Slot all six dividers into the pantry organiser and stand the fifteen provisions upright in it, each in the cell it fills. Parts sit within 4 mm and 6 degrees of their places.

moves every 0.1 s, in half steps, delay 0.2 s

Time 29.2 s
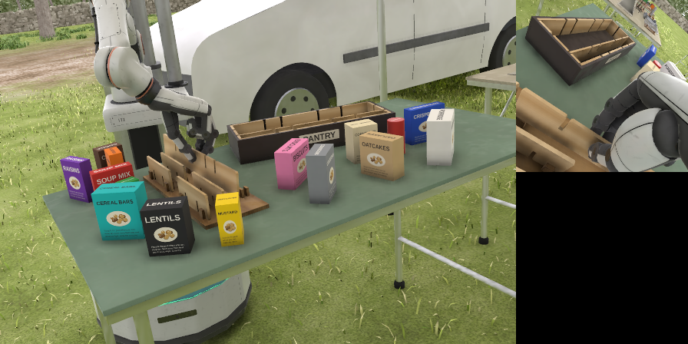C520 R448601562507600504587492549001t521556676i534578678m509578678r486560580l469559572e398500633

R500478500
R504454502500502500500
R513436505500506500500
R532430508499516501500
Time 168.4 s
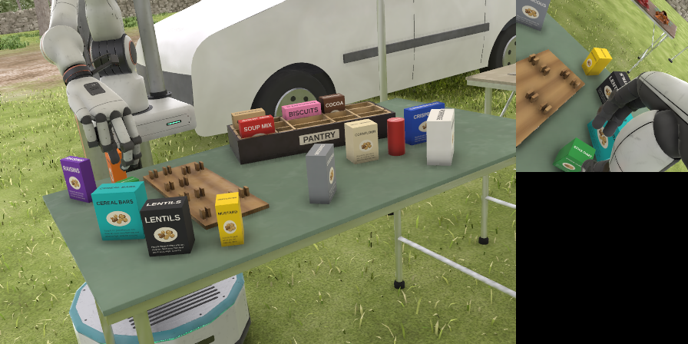C520 R410591537501600500565500424047t521532677i533601678m509601678r486557594l470556584e385459636

hold
R500500503
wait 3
R500504500
R500510500
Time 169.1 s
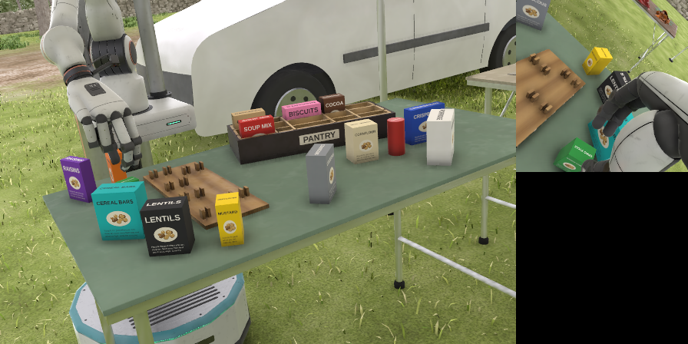C520 R410591537501600500565500424047t521532677i533601678m509601678r486557594l470556584e385459636

R500518500
R500528503
R500536503
R499540501t500504500i500498501m500497500
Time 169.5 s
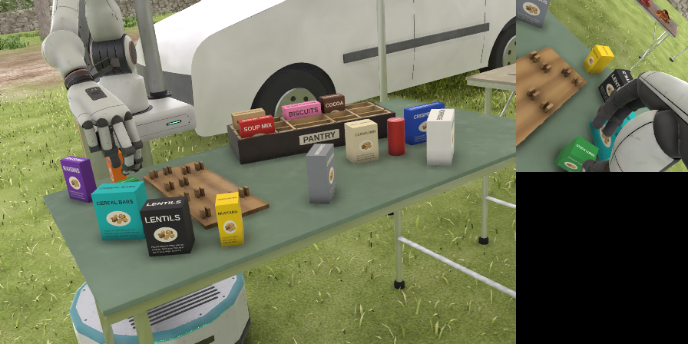C520 R410595537501600500565500424047t521532677i533601678m509601678r486557594l470556584e385460633

R499538501t500504499i500500501m500499499
R499534501t500509498i500497499m500496498r500500498l500500498
R501524501t500502500i500498500m500499500r500501500l500499500
R501514501t500505499i500495499m500497500r500500498l500500499
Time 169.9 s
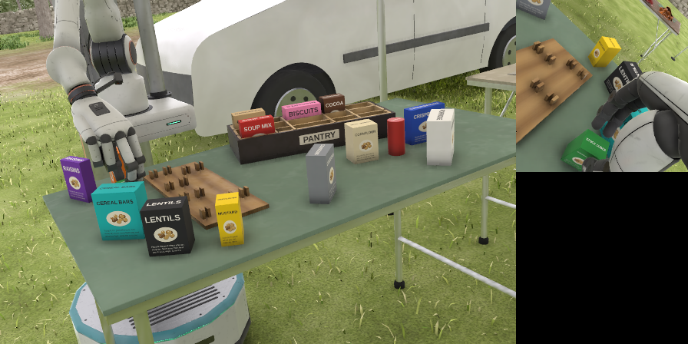C520 R410604537501600500565500424041t522537676i533599678m509598677r486557593l470556584e385462626

R500504500t500498501i500499500m500500501r500500501l500500501
Rt500502501i500495500m500496501
Rm500496501
Rt500504500i500496500m500495500
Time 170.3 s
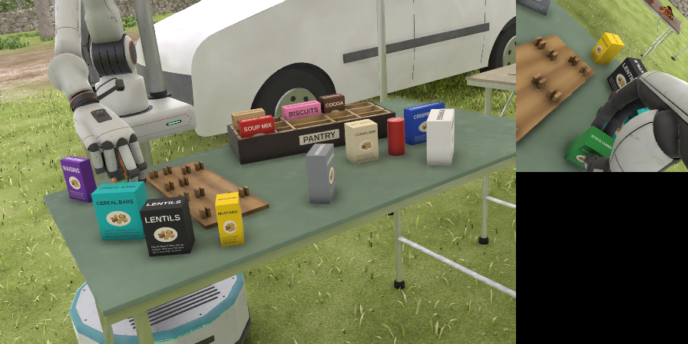C520 R410606537501600500565500424036t521538677i533596678m509596678r486557593l470556584e385462624

Rt500506500i500495500m500494500
Rt500501500i500495500m500499500
Rt500507498i500498499m500497498r500500499l501500499
Rt501514496i499495498m499494497r500500496l501501496
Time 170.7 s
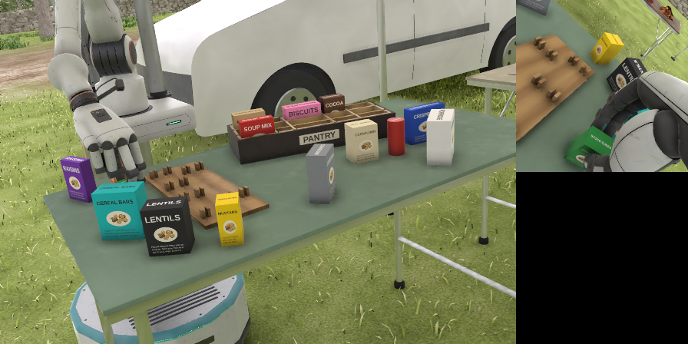C520 R410606537501600500565500424030t522540678i534591679m509592679r486557594l470556584e385462624

R499500501t502521494i499493497m499491496
R499498501t502519495i499492498r500500496l501501496
R500490503i499491498m500491497r500500496l501501497
R503476500t501518495r500500496l501501497
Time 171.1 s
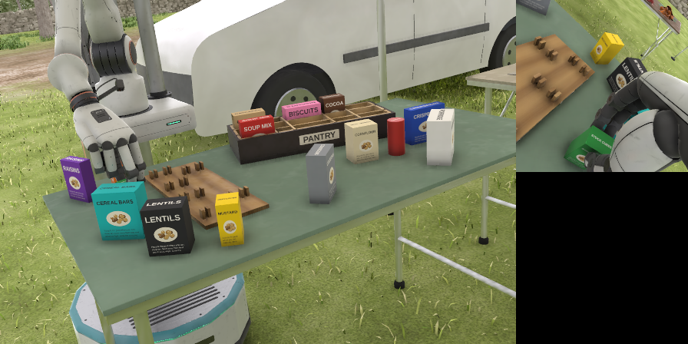C520 R410606537501600500565500424027t522543676i534591678m509591678r486557589l470557580e385462624

R513456496r500501496l500501497
R526440489500502500500r500501496l500500497
R554442482500506500500r500501496l500501497
R580452474500508500500
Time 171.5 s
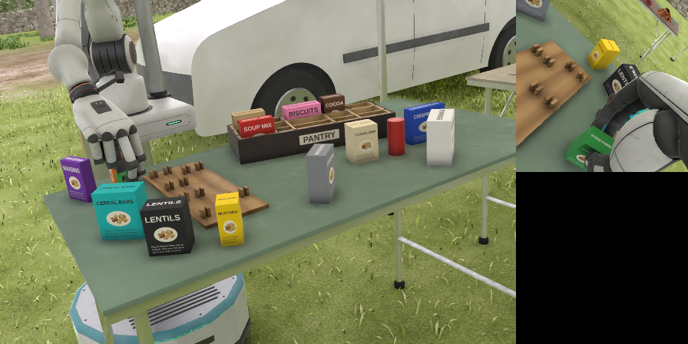C520 R413597535501600500565500424027t522543676i534591678m509591678r486558584l470558576e386460630

R595464473500510500500r499501497l500501498
R597476477500510500500
R591482485499508499500
R585484491499508499500r500502499l500501499
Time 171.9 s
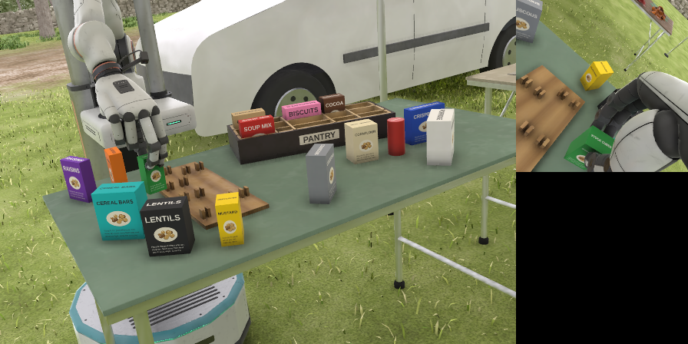C520 R432590530500600501559501419027t521543676i534591678m509591678r486559581l469559573e391460631

R575484498499506499500
R569486500499506499500
R564486506499506499500
R561488509500506497500
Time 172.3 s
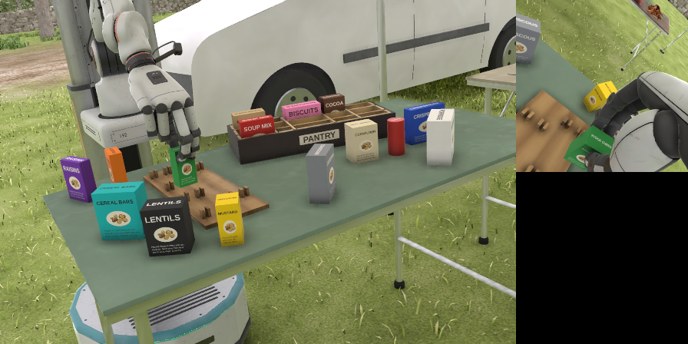C520 R449587528499600500555501417027t522543676i534591678m509591678r486560580l469560572e396461630

R558488511500506497500
R556488513499504499500
R558488517499504499500
R559490521499506499500
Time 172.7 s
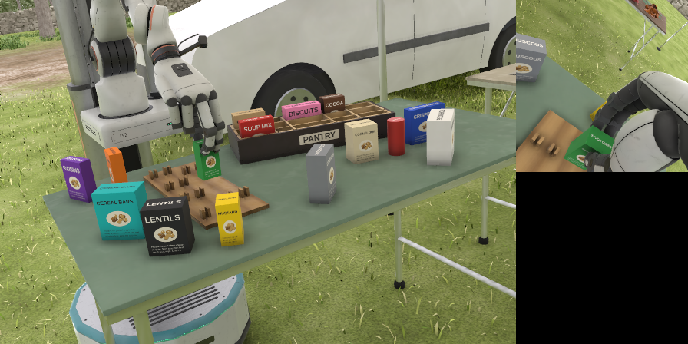C520 R462585530500600500552500415027t522543676i534591678m509591678r486560580l469560572e400462630

R562488527499506499500
R566486534500506497500
R572486544501508499500
R581484556500508500500
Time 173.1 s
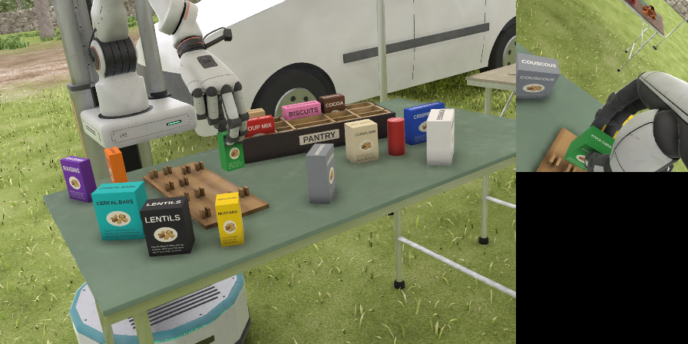C520 R476583536500600500548500412027t522543676i534591678m509591678r486560580l469560572e404462632

R583482570500508500500
R581480583501510499500
R573480594501510499500
R565480604500510500500
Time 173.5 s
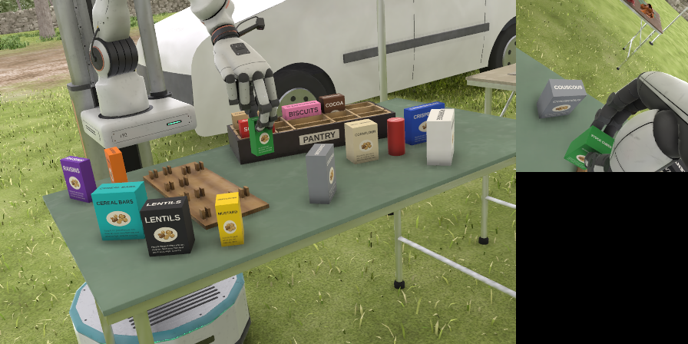C520 R495579550500600500542500409027t521543676i534591678m509591678r486560580l469560572e409462637

R552482610500510500500
R542482614501510499500
R527480618503510500500
R515480621503510500500
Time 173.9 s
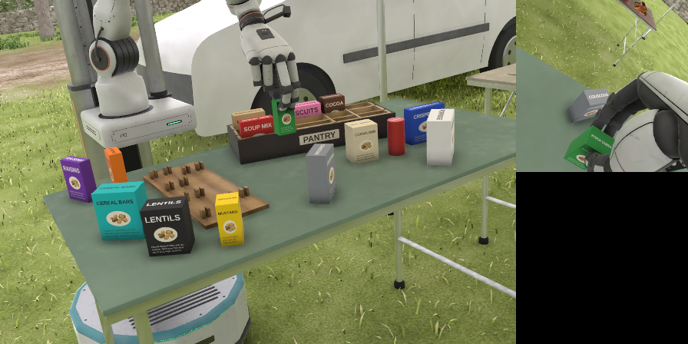C520 R508575574500600498534498406027t521543676i534591678m509591678r486560580l469560572e410461645

R504482623503510500500
R493486620504510502500
R483494613504510502500
R479506597504510502500
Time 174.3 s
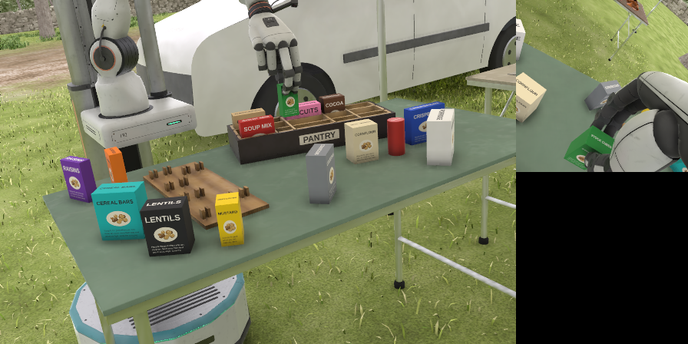C520 R510571601501600498526498404027t521543676i534591678m509591678r486560580l469560572e406459652

R483512569504508502500
R488516536
R491512514
R494506503504500502500
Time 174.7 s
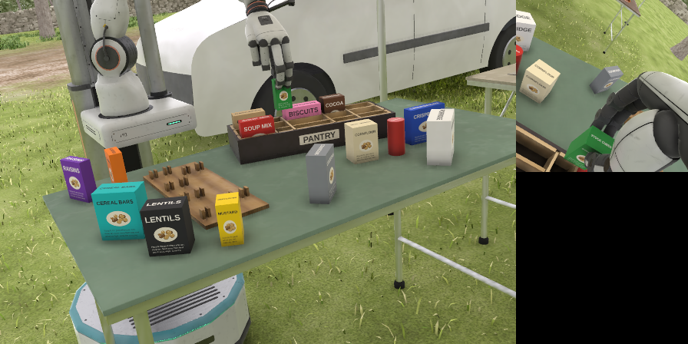C520 R507573617501600498521498402027t521543676i534591678m509591678r486560580l469560572e405458656

Rt502518495i498490497r499501499
hold
hold
hold
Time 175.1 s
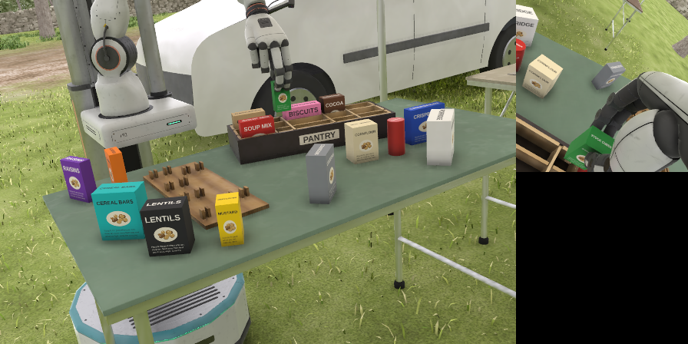C520 R506574617500600499521499402027t522543676i533591678m509591678r485561579l469560572e405458656

R496498498
hold
hold
hold
hold
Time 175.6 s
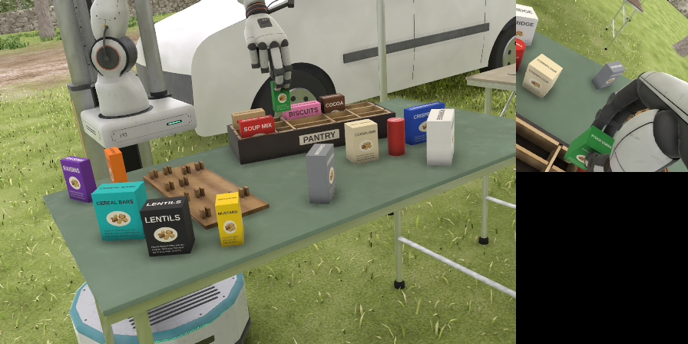C520 R506574617500600500521500402027t522543676i533591678m509591678r485561579l469560572e405458656

R497502500
R497514500499500499500
R499526499
R499536499
R497542500
R497542500
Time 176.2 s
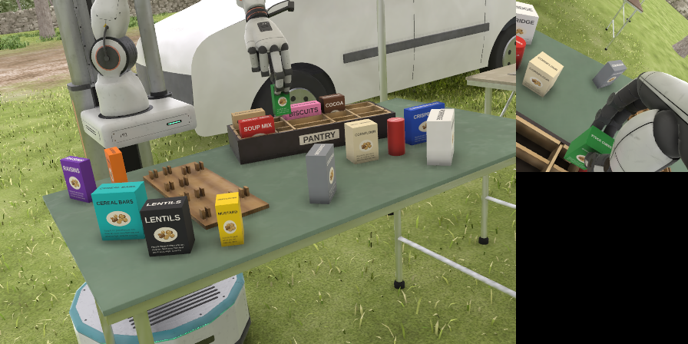C520 R506578617500600499521499402027t522543676i533591678m509591678r485561579l469560572e408459655

R497534500
R497524500
R497516500
R499510499
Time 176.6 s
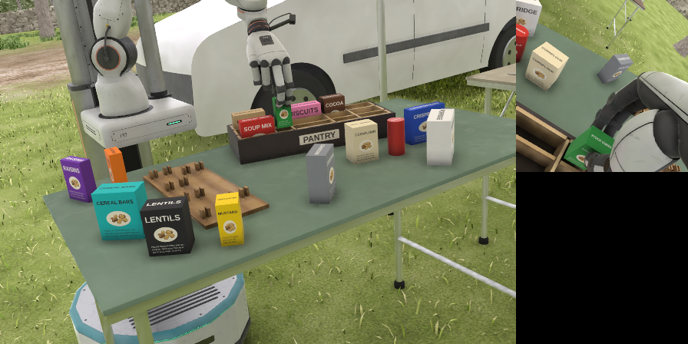C520 R506587617500600499521499402027t522543676i533591678m509591678r485561579l469560572e412460655

R499506499
hold
hold
hold
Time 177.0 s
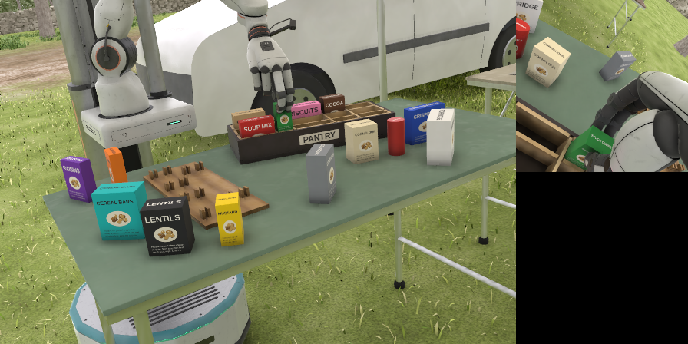C520 R506590617500600499521499402027t522543676i533591678m509591678r485561579l469560572e414461655

R497502500
R499510501
R499526501
R497538500
R497546500
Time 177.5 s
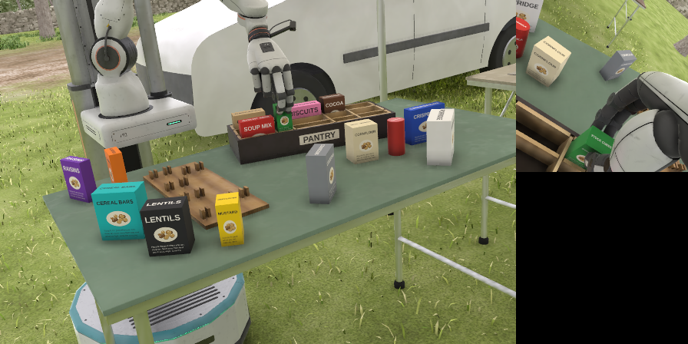C520 R506591617500600499521499402027t522543676i533591678m509591678r485561579l469560572e416462655

R497544500
R497530500
R497516500t501513497i499493498m500494498
Rt500505499i500498499m500498499
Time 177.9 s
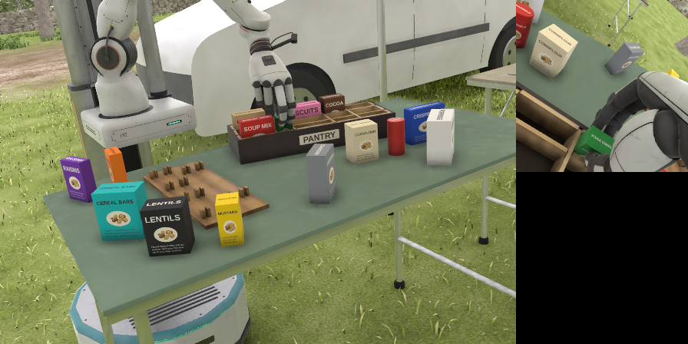C520 R506601617500600499521499402027t522543676i533591678m509591678r485561579l469560572e422464654

Rt500499500i500501500m500501500
Rt500499500i500502500
Rt500499499i500502500m500502500
Rt500499499i500503500m500503500
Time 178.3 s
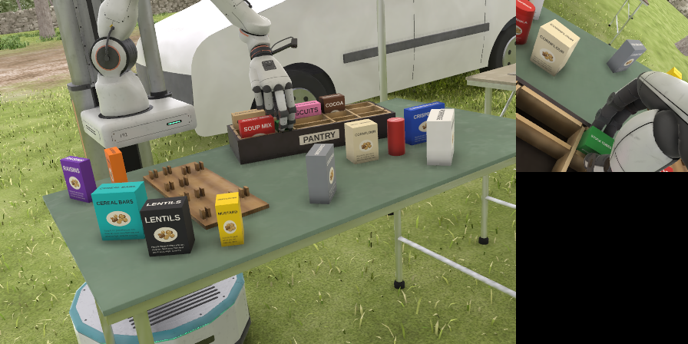C520 R506603617500600499521499402030t521540677i533592678m509592678r485561579l469560572e422464654

Rt500496500i500505500m500506500r500499502l500499502
Ri500506500l500500504
Rm500505500r500497508l501498505
Ri500503500r500498506l502497508
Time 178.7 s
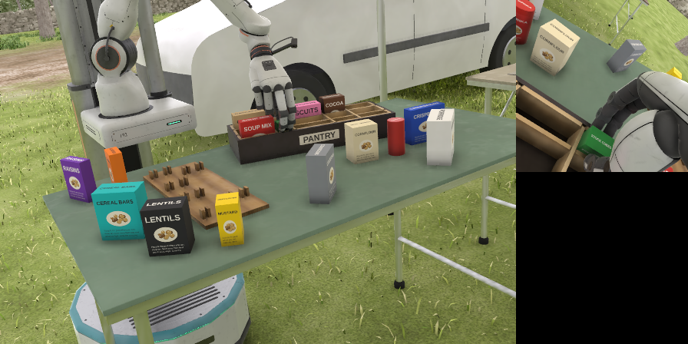C520 R506603617500600499521499402037t521538676i533596678m509596678r485560581l468559573e422464654

R499496499i500500501l501498505
R500482500m500499501r500500503
R501466499499498499500t500496500i500502500m500502500r500500503l500500502
R514452495499496499500t500490500i500508500m500507500r500500503
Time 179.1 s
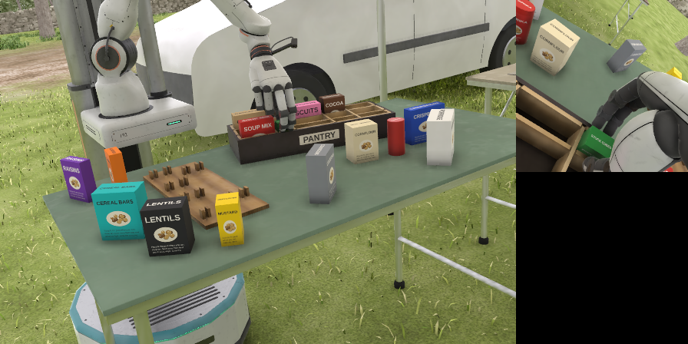C520 R506602617500600499521499402042t521536677i533599678m509600678r486558587l469557581e421464654

R531448487500492500500t500491500r500500503l501500502
R561458475501488501500r500500503l501499502
R583478465501482501500r500500503
R594492460500480500500
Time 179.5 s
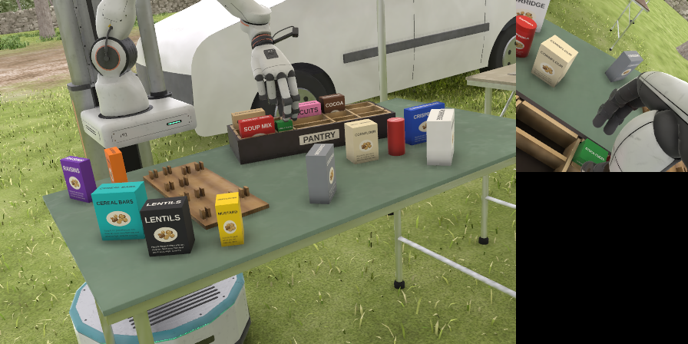C520 R512592615501600499525498403058t521527677i533606678m509606678r486558591l469557583e419463654

R597494460499480499500
R599494459499480499500
R600496460500478497500
R600496460500478497500
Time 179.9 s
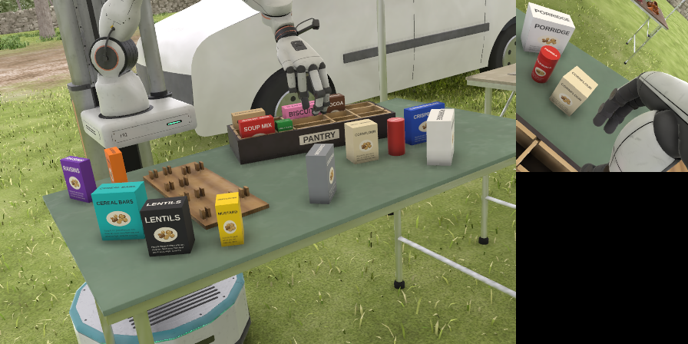C520 R533590606499600499539500408059t521526677i533607678m509606678r486558594l470556584e432470649

R600496460500480497500
R600496457499480496500
R599496459499478496500
R594496463499480496500
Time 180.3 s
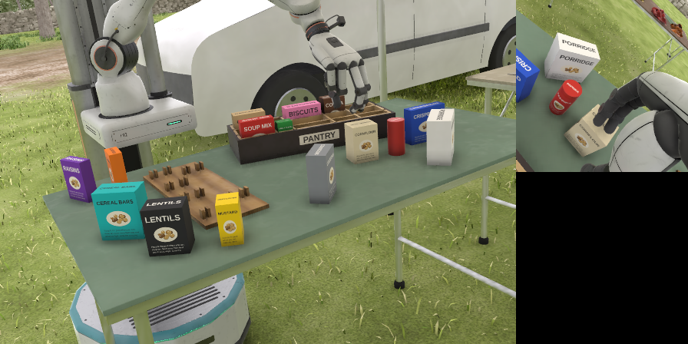C520 R555590597498600500553501415059t521526677i533607678m509606678r486558594l470556584e445481643

R586496465499482496500
R564496475499486496500
R539496483499492496500
R519496493
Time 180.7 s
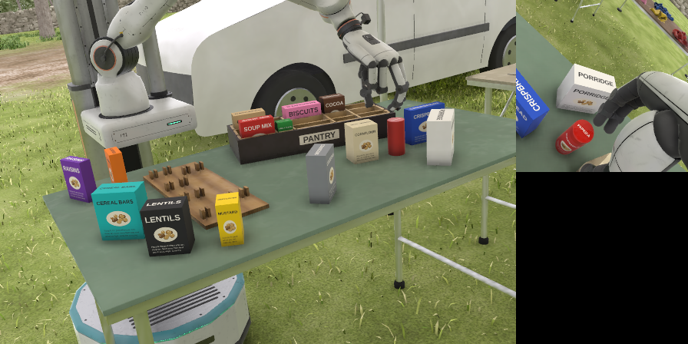C520 R575590589498600500565501424059t521526677i533607678m509606678r486558594l470556584e456495637

hold
R497498503500500497500
hold
hold
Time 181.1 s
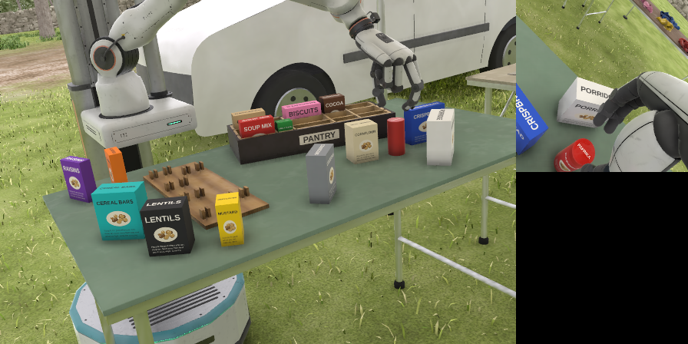C520 R579590588499600500567500426059t521526677i533607678m509606678r486558594l470556584e457497637

hold
hold
R499496501
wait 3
R496502501
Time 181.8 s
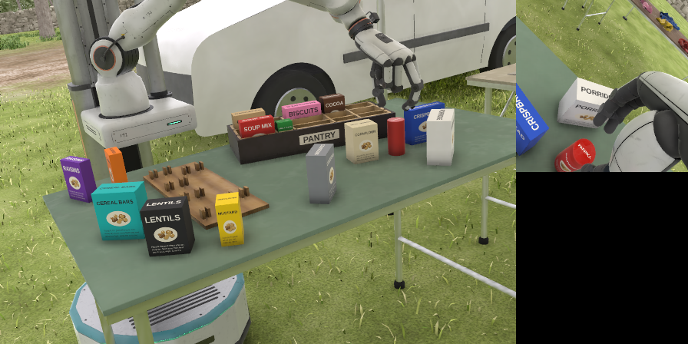C520 R579589588500600500567500426059t521526677i533607678m509606678r486558594l470556584e457497637

R497508503
R499518501
R499526501
R497534500
R497538500t500504500i500496500m500497500
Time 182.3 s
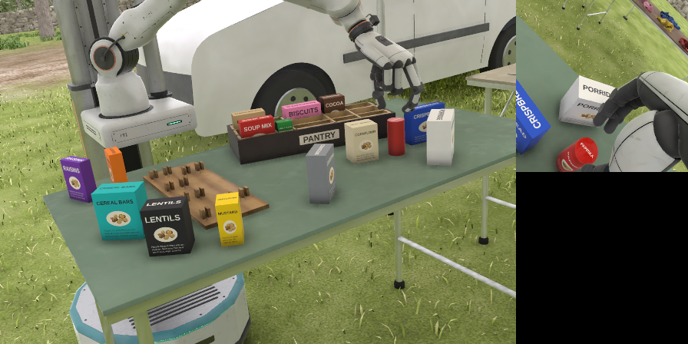C520 R579593588500600500567500426059t521526677i533607678m509606678r486558594l470556584e458499637

R497538500i500497500m500499500
R496534501t501510499i500495499m500496499r500500497l501500498
R496522501t500501500i500499500m500499500r500499500l501500500
R499512501m500499500
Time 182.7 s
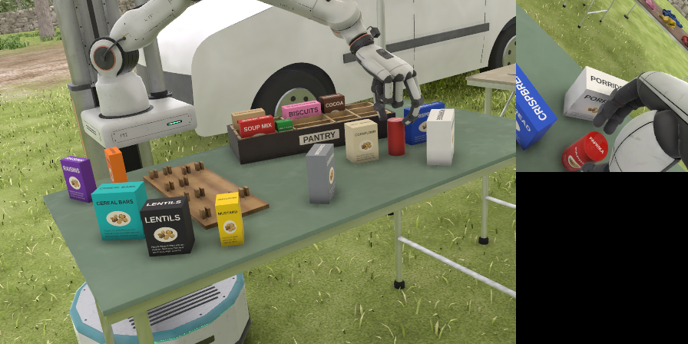C520 R579602588499600500567500426053t521530677i533604678m509605678r486558593l470556584e460502636

Rr500500502
Rl500500501
Rt500503500i500496500m500498500
Rt500505500i500494500m500496501
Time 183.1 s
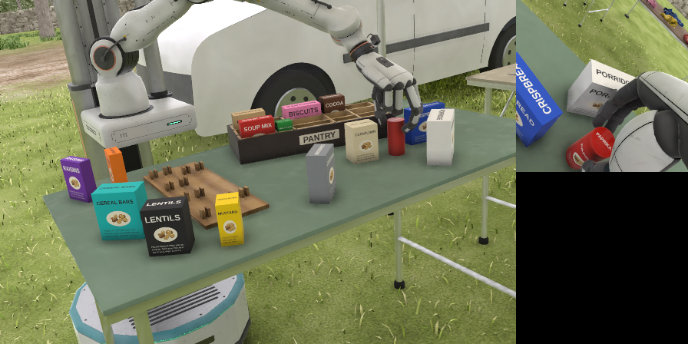C520 R580604588500600500567500426052t521530677i533603678m509603678r486557594l470556584e460502636

Rt500505500i500494500m500496501
Rt500505500i500494500m500495500
Rt500504500i500494500m500494500
R497498500t500499500i500498500m500494500
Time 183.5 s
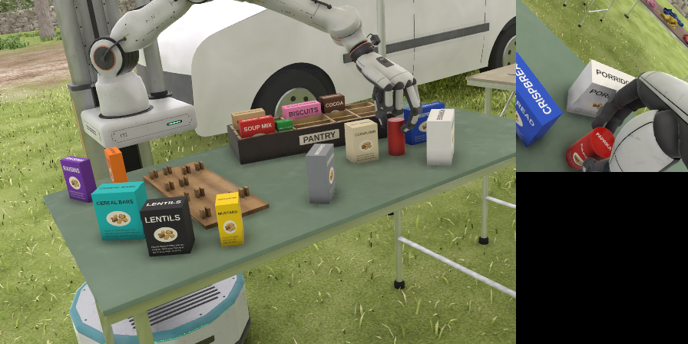C520 R580604588500600500567500426042t521535677i533597678m509600678r486557594l470556585e460502636

Rt500501499i500497499m500499499
Rt501509498i500494498m500498498r500500498l500500498
Rt501517497i499492498m500496498r500500496l501500496
Rt502519496i499491498m499493498r500500496l501501496
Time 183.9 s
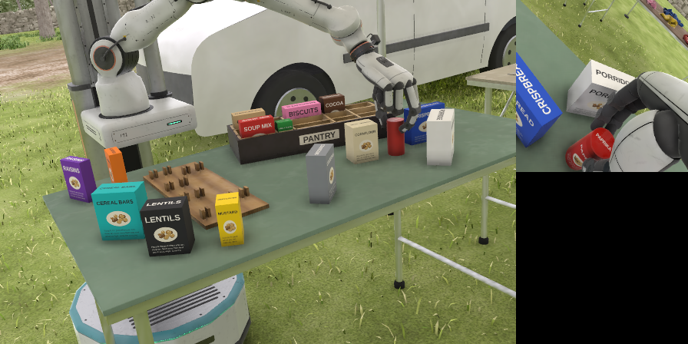C520 R580604588500600500567500426040t521534677i534594678m509596678r486557594l470556585e460502636

Rr500500496l501501496
R496490501i498490498m500492498r500500496l501501496
R496478501t502518496r500501496
R496454504i498489497r500501496l500501497
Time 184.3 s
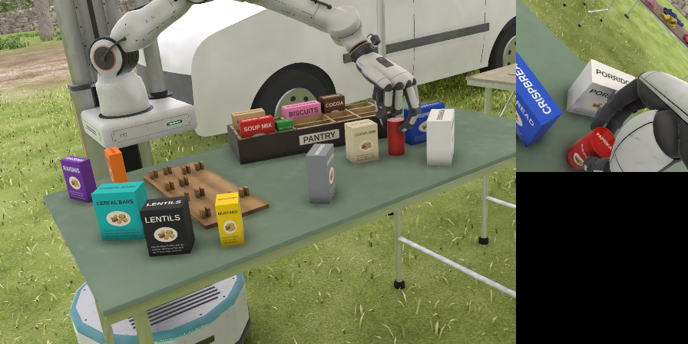C520 R579604588500600500567500426037t521537676i534594678m508595678r486557589l470557580e460502636

R490432507500502500500r500501496l500501497
R484412512t502519495m499492497r500501496l500501497
R477404516500504500500r500501496l500501497
R468408522501506501500
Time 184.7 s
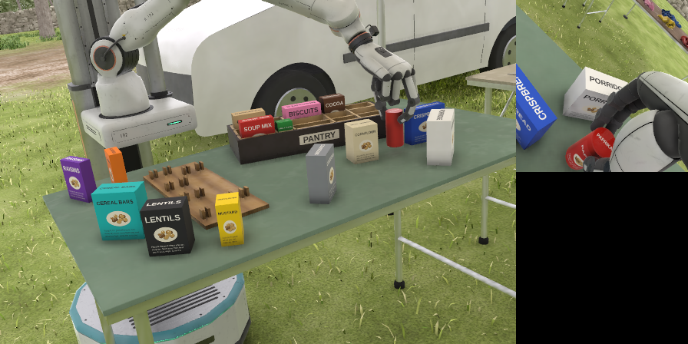C520 R578594589500600500566500425036t521537677i534593678m509595678r486558584l470558576e456495638

R461420526501506501500m500491497r499502498l500501498
R447444537501510501500
R431468549500514503500
R419484557500514503500t501518496i499492498m501490496r500502499
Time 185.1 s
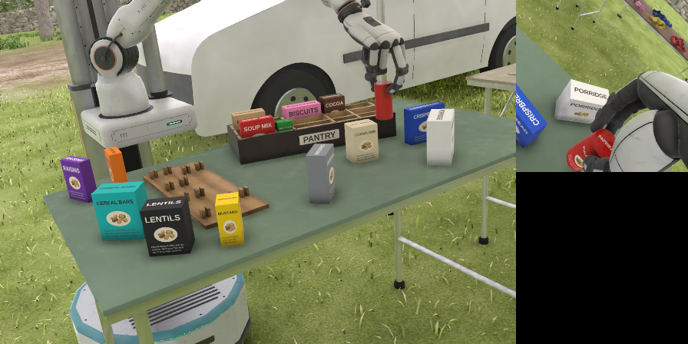C520 R571575594501600500563499422035t522538676i534592678m508597678r486559580l469559573e447483642

R415490559499514501500
R415494559500516503500
R414496560501518504500
R414496560500516503500
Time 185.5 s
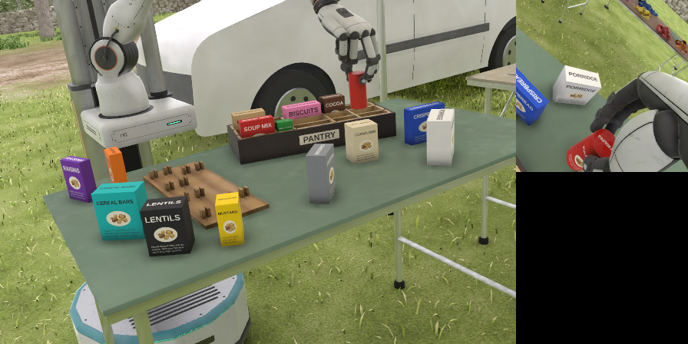C520 R554572606501600499554499416036t522537676i534592678m509597678r486561579l469559572e434471649

R414496560501516501500
R414496560503516503500
R415496561501516504500
R415496561501516504500
